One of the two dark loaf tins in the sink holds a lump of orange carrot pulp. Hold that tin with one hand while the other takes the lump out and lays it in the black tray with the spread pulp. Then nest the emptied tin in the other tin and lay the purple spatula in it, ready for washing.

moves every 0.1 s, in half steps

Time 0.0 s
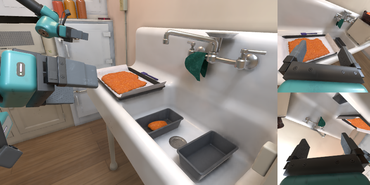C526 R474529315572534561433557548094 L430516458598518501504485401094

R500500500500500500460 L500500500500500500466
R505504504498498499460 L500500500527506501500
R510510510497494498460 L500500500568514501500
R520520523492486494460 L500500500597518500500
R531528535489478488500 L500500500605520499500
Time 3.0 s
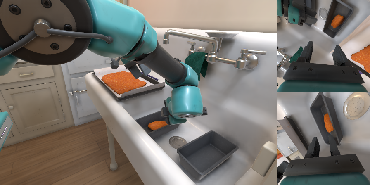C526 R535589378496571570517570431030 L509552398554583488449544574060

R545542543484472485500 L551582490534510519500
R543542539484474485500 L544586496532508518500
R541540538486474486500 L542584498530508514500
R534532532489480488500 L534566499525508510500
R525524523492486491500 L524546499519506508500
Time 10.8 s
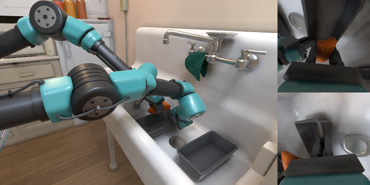C526 R548613396490581558543556429009 L526593399534593512449508585034

L496432499504500495500
L494410498504500495500
L494392495505498497500
L494394498505498497500
L491400505504502498500
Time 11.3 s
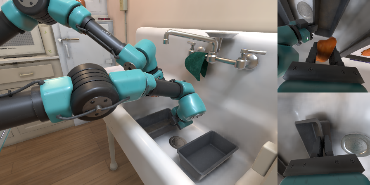C526 R548613396490581558543556429009 L524568399538591516448506585034

L483416522504504501500
L470444545504506501500
L458470569503510502497
L450486588502512504496
L447494593503512502509
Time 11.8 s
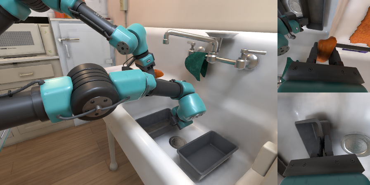C526 R548613396490581558543556429009 L514557415537592515456503590033

L449500590503512502500
L469498555503508502500
hold
hold
L500500500
hold
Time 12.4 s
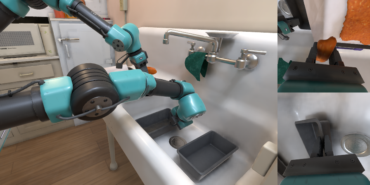C526 R548613396490581558543556429009 L508557425537592516460501592034

R500500500500500500500 L500500500500500500496
L495500509500502500500
L487502523502504501500
L473504547502506501500
L461508566503510502500
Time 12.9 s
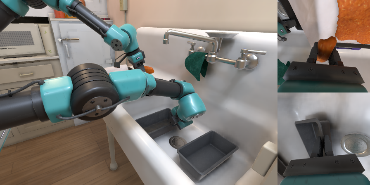C526 R548613396490581557543556429009 L504558432536592515463499593031

L453510582503512502500
L451510584502512504500
L452510587502512504500
L450508586503512502500
L448510589505512504500
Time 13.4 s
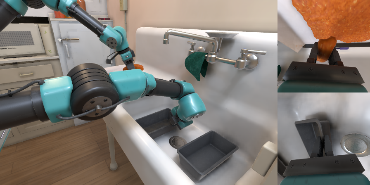C526 R548613396490581557543556429009 L491561455535593514475496597031

L449512587505514504500
L451514584502514504500
L453518582502512504500
L455522579505512504500
L455526579505512504500
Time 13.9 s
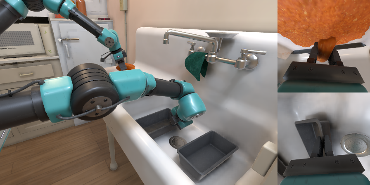C526 R548613396490581557543555429009 L479565476534593512486492599031

L454528578503512502500
L455528576503512502500
L460530570503512502500
L467532558503510502500
L477534538
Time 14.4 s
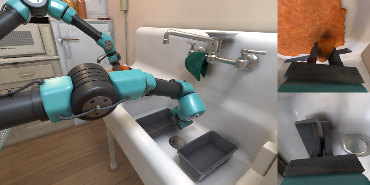C526 R548613396490581557543555429009 L467574496533594512498489599031

L488534518502502501500
L495526506
L499518502500500500531
L500510500
L500506500
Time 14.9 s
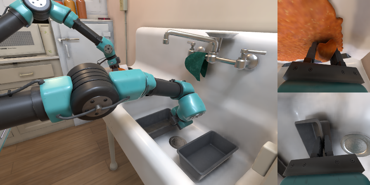C526 R548613396490581557543555429009 L466580498532594512498488599045

hold
hold
hold
hold
hold
R500500500502500501511 L500496500
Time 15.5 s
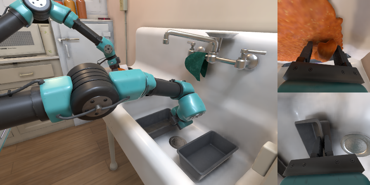C526 R548613396490581557543555429009 L466580498532594512498488599062

R498500499500500500500 L500488500
R495500496497500498500 L500478500
R488500493491502495500 L500470500
R478502485483502489500 L503466500
R471500479478502483500 L502464501
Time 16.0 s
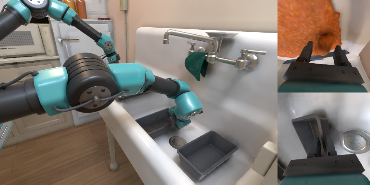C526 R545613394494585552545549425020 L466574498532594512498488599062

R467500477476502481500 L500466500
R469500478478500483500 L500468500
R475502483483500486500 L500476500
R483500489487502490500 L500484500
R491500495
